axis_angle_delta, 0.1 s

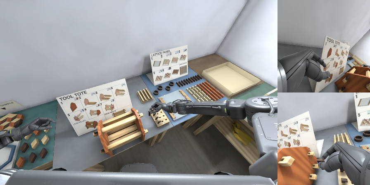R 453 -71 141, -36 76 -54, 93 29 -21, 0, tips 13 31 104, 14 46 105, 5 37 55, -8 33 49, -17 32 45. L 331 484 200, 7 -94 -32, -99 -11 9, 8, tips 12 -25 105, 13 -53 105, 5 -36 62, -8 -33 56, -18 -33 50. Base. Camera 129 3 737, 63 1 -78, 2 -100 0

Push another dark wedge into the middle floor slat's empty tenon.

right position: -2.5 4.0 -3.5; rotation: -0.45 0.89 0.10 5.4; thumb: 0.1 0.9 -0.3; index: 0.1 -0.9 -0.3; middle: 0.0 0.0 0.0; ring: 0.0 0.0 0.0; little: 0.1 0.0 0.0
left position: 0.0 0.0 0.0; gripper: 0.7; thumb: 0.0 0.0 -0.1; index: 0.0 0.0 0.0; middle: 0.0 0.0 0.0; ring: 0.0 0.0 -0.1; little: 0.0 0.0 0.0
base: 0.0 0.0 0.0
